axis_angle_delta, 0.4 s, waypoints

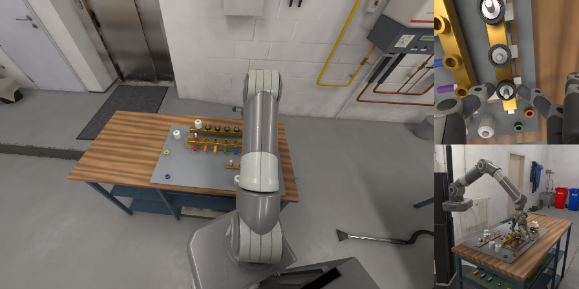R 635 -331 99, 1 0 -100, 76 -65 1, 38, tips 0 -32 176, 30 107 171, 0 29 178, -30 114 165. Base. Head -22 51. Camera 10 127 861, 59 -24 -77, -38 -92 0

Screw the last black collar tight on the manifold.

position: 0.0 0.0 0.1; rotation: -0.01 0.00 1.00 52.6; gripper: 3.1; thumb: 0.0 0.5 0.0; index: 0.0 1.7 -1.4; middle: 0.0 -0.3 0.0; ring: 0.0 1.1 -0.8
base: 0.0 0.0 0.0
